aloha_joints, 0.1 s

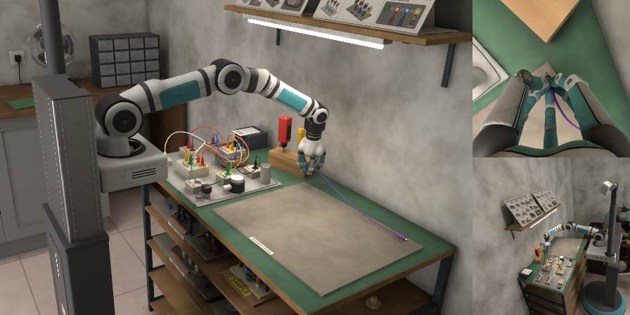R joints 4 70 50 11 56 78, 801 -16 70, 9 15 -98, 5 -99 -15, 7, tips 0 -11 142, 9 -3 146, 7 8 145, -9 9 145, -11 -4 146. Torso joints 750. Base. Camera -358 -1290 817, 50 78 -38, 85 -53 2
[0.075, 1.215, 0.865, 0.190, 0.985, 1.356, 0.04, 0.000, -0.011, 0.142, 0.009, -0.003, 0.146, 0.007, 0.008, 0.145, -0.009, 0.009, 0.145, -0.011, -0.004, 0.146, 0.750, 0.000, 0.000, 0.000]

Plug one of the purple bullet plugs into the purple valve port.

[0.048, 1.051, 1.079, 0.149, 0.920, 1.387, 0.17, 0.000, 0.009, 0.127, -0.031, 0.011, 0.101, -0.019, -0.024, 0.103, 0.019, -0.021, 0.105, 0.031, 0.014, 0.098, 0.750, 0.000, 0.000, 0.000]
